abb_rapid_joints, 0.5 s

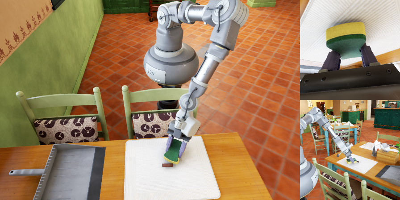R joints -75 69 -34 104 -36 -12 91, 454 358 34, 51 11 -86, -21 98 0, 47. Torso joints 175. Camera 843 577 726, -55 -49 -67, -66 75 -2
MoveAbsJ [-74.6,69.3,-34.5,104.4,-36.2,-11.9,91.3], vmax, fine, tool0;
g_MoveTo 47.2;
Set_torso [175.3];

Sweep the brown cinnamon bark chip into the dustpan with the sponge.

MoveAbsJ [-65.4,69.6,-24.3,89.0,-31.2,11.6,96.9], vmax, fine, tool0;
g_MoveTo 45.4;
